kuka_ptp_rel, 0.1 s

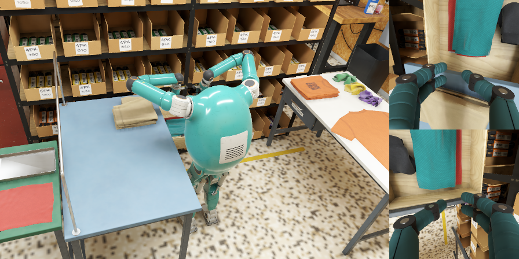R joints 100 55 -89 132 69 -78 109, 390 -106 931, 33 -2 -94, 94 -11 33, 22, tips 0 -21 145, 12 19 146, -12 19 146. L joints 88 54 -76 126 66 -82 85, 419 86 930, 34 -7 -94, -93 14 -34, 23, tips 0 21 146, 12 -19 147, -12 -19 147. Torso joints 473. Base. Camera -1260 919 2279, 65 -40 -65, -45 -89 10

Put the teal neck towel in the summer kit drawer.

R: PTP_REL {A1 0.22, A2 0.35, A3 0.20, A4 0.27, A5 0.38, A6 -0.09, A7 -0.12}
R: GRIP(22.8)
R: SET_thumb({thumb_x 0.0, thumb_y -2.0, thumb_z 0.0})
R: SET_index({index_x 0.0, index_y 2.4, index_z 0.2})
R: SET_middle({middle_x 0.0, middle_y 2.6, middle_z 0.0})
L: PTP_REL {A1 0.21, A2 0.03, A3 0.18, A4 0.02, A5 0.33, A6 -0.23, A7 0.23}
L: GRIP(23.4)
L: SET_thumb({thumb_x 0.0, thumb_y 1.5, thumb_z 0.0})
L: SET_index({index_x 0.0, index_y -2.1, index_z 0.0})
L: SET_middle({middle_x 0.0, middle_y -1.6, middle_z 0.0})
